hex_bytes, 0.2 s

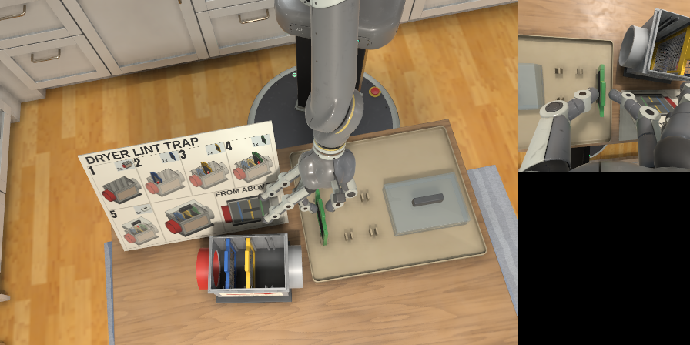R 41 993 320, -7 94 -33, -99 -11 -11, 17, tips 0 -21 176, 30 125 157, 0 19 178, -30 125 157. Camera 1139, -9 92 37, 100 10 0

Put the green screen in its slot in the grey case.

7E37F584B800800800E30800800800800800800800800800800800800
